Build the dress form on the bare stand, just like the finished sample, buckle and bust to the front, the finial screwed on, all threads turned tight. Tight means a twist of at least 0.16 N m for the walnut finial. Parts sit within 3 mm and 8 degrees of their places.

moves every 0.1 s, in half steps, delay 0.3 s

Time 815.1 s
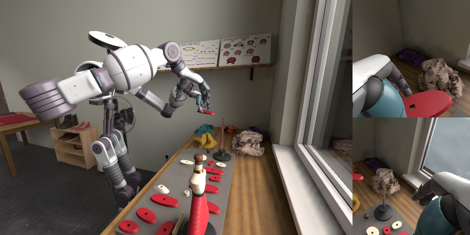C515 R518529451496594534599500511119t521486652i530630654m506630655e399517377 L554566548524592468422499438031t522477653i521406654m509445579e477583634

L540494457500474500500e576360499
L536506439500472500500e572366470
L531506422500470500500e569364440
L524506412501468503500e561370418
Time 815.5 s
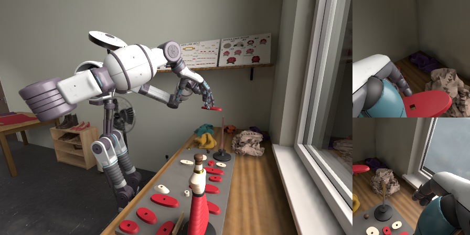C515 R518529451496594534599500511119t521486652i530630654m506630655e399517377 L564560544530592474435500424031t522477653i521406654m509445579e492561635

L516502415501472503500e548386408
L509494425499476502500e535406413
L503488442500484500500e521432433
L501488461500490500500e512454452
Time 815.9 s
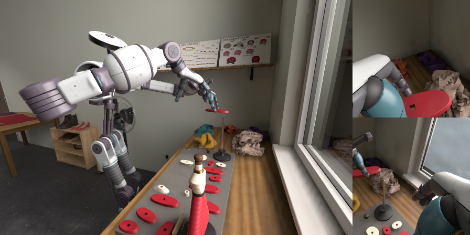C515 R518529450496594534599500511119t521486652i530630654m506630655e399517377 L570562528535592482453500412031t522477653i521406654m509445579e506535624

L501492480e505476476
Le502490492
hold
hold
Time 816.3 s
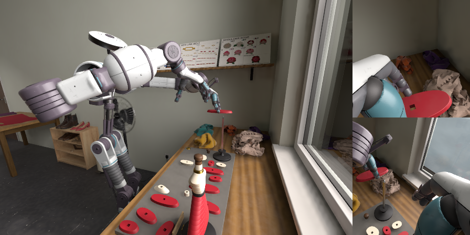C515 R518529450496594534599500511119t521486652i530630654m506630655e399517377 L571561518537592486463501407031t522477653i521406654m509445579e511520609

L502498492
L504500482
L506500469
L507502461
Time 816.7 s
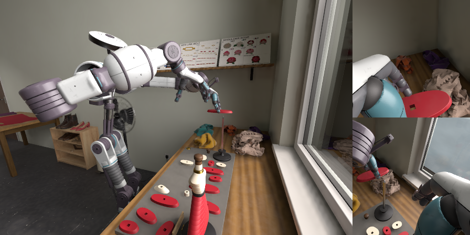C515 R518529451496594534599500511119t521486652i530630654m506630655e399517377 L571560517536592486463500407031t522477653i521406654m509445579e511519608

L508502455e503492457
L510504456500502500500e502480459
L507502466e502474468
L504504478e501476479
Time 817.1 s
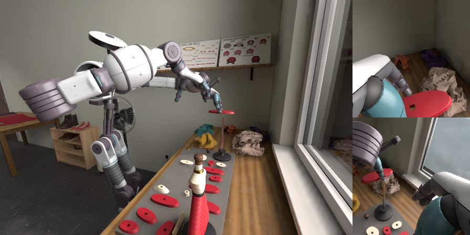C515 R518529451496594534599500511119t521486652i530630654m506630655e399517377 L572561511536592486463500407031t522477653i521406654m509445579e512519603

L502510490e500490491
L502514496
L500518500
L498522499
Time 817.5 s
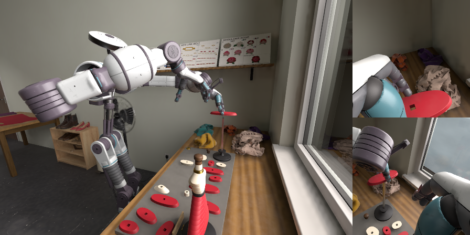C515 R518529450496594534599500511119t521486652i530630654m506630655e399517377 L573562504536592486462500408031t522477653i521406654m509445579e512515596

L500524500
L500524500
L500532500
L500540500
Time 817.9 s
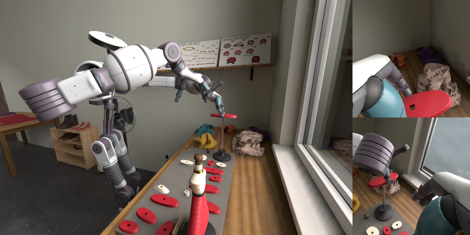C515 R518529451496594534599500511119t521486652i530630654m506630655e399517377 L573566504536592485462500408031t522477653i521406654m509445579e512516595

L500554500e498524499
L500566500e498528499
L500580500e495538497
L500590500e491546496
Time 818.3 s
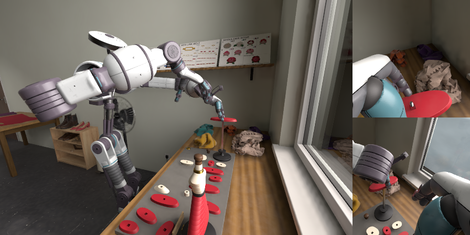C515 R518529451496594534599500511119t521486652i530630654m506630655e399517377 L573573504536592485462500408031t522477653i521406654m509445579e511520595

L500594500e490546493
L500596500e489554495
L500596500e486564493
L500594500e484560492
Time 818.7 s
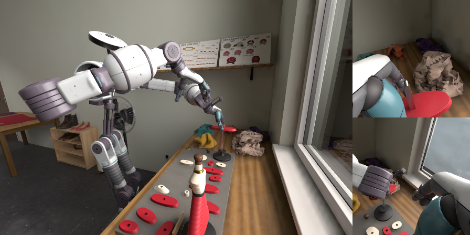C515 R518529450496594534599500511119t521486652i530630654m506630655e399517377 L574587504536592485462500408031t522477653i521406654m509445579e510527594

L500588500e485548490
L500584500e485542489
L500574500e487538490
L500560500e489530490
